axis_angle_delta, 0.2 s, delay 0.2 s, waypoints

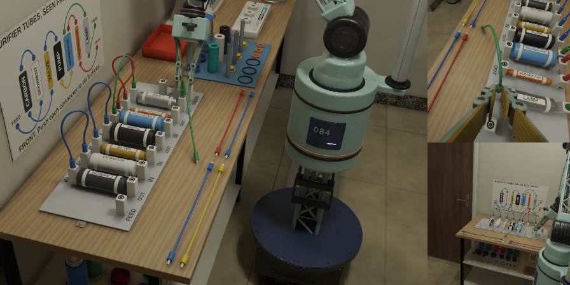R 174 -519 99, 49 4 -87, 11 -99 1, 13. Base. Camera 1765 -29 1075, -79 -18 -59, -26 96 5

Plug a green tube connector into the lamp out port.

position: 0.1 0.0 -1.3; rotation: 0.45 0.89 -0.05 1.0; gripper: 0.0
base: 0.0 0.0 0.0
